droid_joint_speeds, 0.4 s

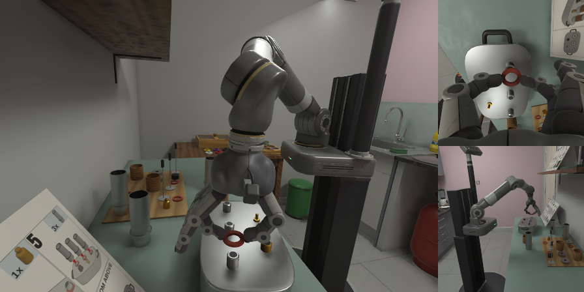R joints -30 52 49 75 -66 82 60, 416 561 159, 5 0 -100, 100 -2 5, 33, tips 0 -29 158, 30 94 176, 0 27 161, -30 94 176. Torso joints 742. Base. Camera 446 896 419, 2 -97 -24, -100 -3 4

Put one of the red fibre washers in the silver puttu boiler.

[0.02, 0.10, 0.02, 0.04, -0.07, -0.09, 0.07, 0.88, 0.000, 0.000, 0.000, 0.000, 0.000, 0.000, 0.000, 0.000, 0.000, 0.000, 0.000, 0.000, 0.000, 0.000, 0.000, 0.000]
